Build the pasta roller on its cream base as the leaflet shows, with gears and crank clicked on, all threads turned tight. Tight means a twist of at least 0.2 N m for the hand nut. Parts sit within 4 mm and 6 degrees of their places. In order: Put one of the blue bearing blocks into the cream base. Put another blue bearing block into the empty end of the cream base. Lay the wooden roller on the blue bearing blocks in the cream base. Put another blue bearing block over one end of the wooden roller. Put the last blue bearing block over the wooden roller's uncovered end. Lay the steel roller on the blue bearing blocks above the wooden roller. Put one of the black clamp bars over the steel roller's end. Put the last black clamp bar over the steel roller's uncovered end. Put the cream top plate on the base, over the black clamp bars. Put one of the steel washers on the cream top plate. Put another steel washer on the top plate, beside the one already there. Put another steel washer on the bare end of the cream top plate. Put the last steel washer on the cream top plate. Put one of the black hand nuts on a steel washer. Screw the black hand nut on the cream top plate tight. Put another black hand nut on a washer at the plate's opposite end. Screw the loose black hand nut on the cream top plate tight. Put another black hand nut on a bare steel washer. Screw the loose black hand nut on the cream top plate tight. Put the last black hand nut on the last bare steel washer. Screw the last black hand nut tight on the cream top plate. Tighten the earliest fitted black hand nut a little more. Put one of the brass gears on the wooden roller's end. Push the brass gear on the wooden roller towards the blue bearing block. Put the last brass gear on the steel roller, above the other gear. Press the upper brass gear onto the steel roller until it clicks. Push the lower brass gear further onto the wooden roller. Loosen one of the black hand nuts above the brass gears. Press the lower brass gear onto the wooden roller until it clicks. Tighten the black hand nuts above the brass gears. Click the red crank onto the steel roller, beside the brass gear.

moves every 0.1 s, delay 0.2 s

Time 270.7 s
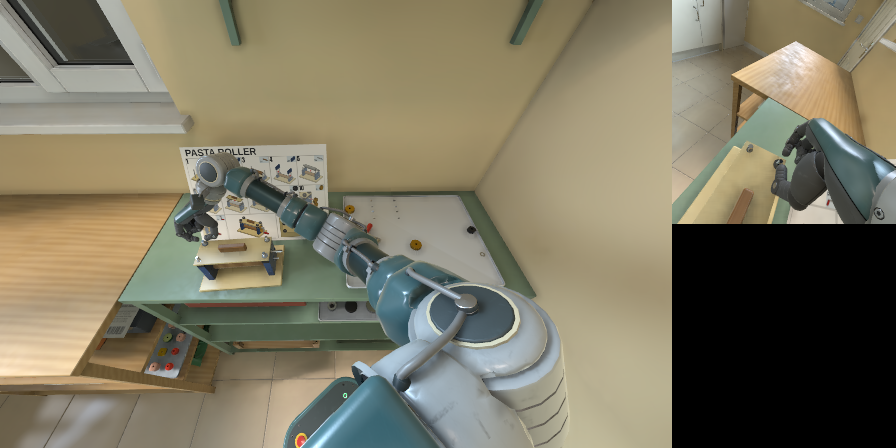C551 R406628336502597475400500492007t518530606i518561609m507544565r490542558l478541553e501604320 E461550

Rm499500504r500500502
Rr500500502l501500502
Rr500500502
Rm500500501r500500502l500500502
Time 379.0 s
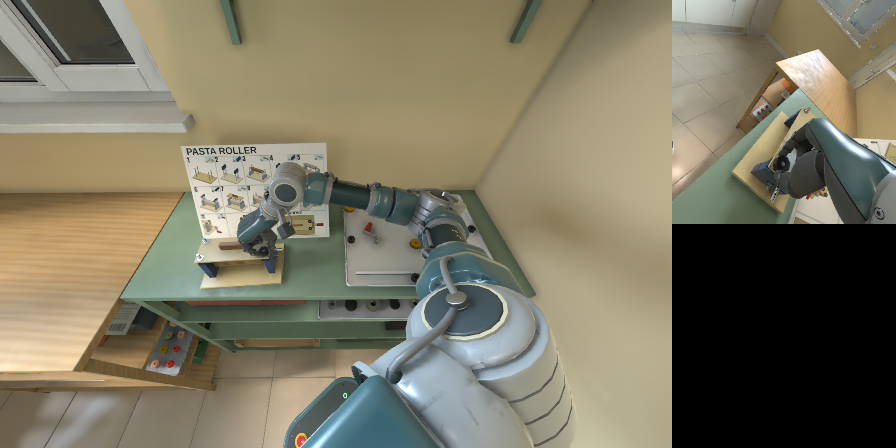C551 R449626328500600500402500481008t511530623i516562625m506545563r490543556l478542551e552593329 E461550

R499498499500519500500
R499498498500518500500
R499499498501518500500
R499498498501518500500
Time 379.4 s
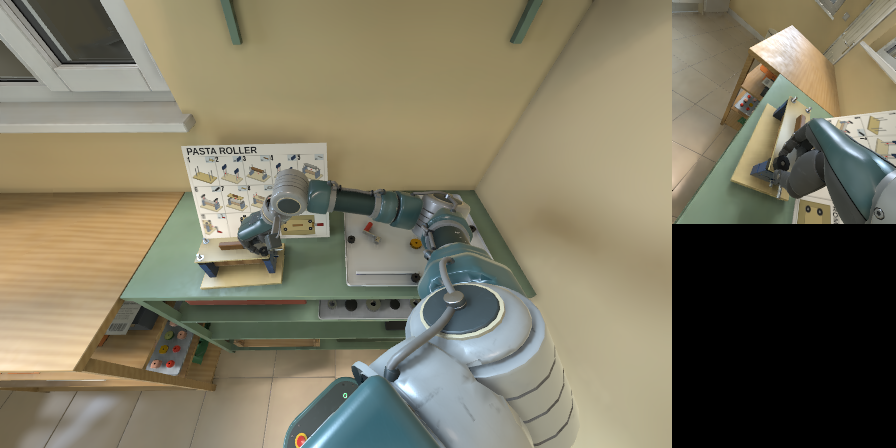C551 R449626329500600500400500508008t512530624i516562625m506545563r490543556l478542551e554594328 E461550

R499498498501518500500
R499498498501519500500
R499498498500519500500t512544476i508460476
R499498498500518500500
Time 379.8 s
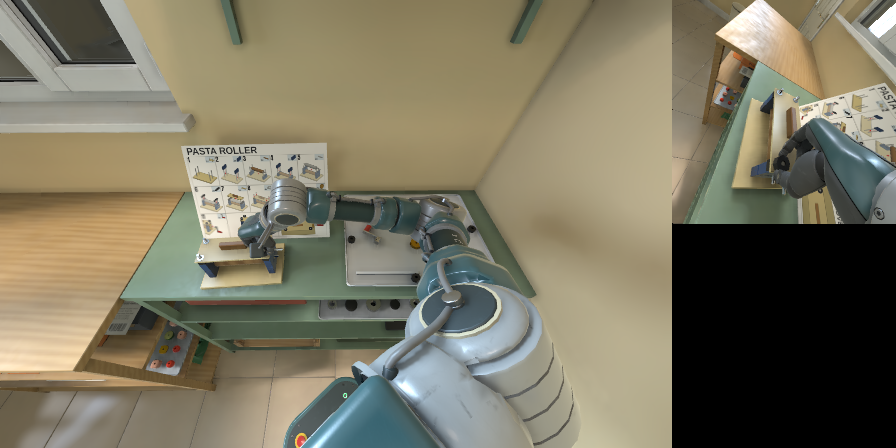C551 R449626329500600500406500533008t512530624i516562625m506545563r490543556l478542551e553596327 E461550

R499498498501518500500
R499498498501518500500
R499498498501518500500
R499497498501518500500
